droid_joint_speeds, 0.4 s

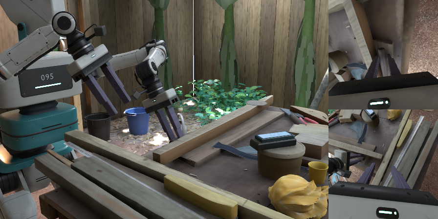R joints 97 17 -61 80 -98 93 48, 565 0 213, 35 36 -86, 29 -92 -27, 61. L joints 110 44 -108 103 -102 77 -26, 560 245 41, 40 15 -90, -91 -4 -41, 31. Torso joints 209. Camera 1293 -556 449, -68 69 -27, 72 70 -3

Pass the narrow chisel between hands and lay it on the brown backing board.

[0.00, 0.00, 0.00, 0.01, 0.00, 0.00, 0.00, 0.52, 0.05, 0.01, 0.03, 0.04, 0.04, 0.06, 0.01, 0.76, 0.000]
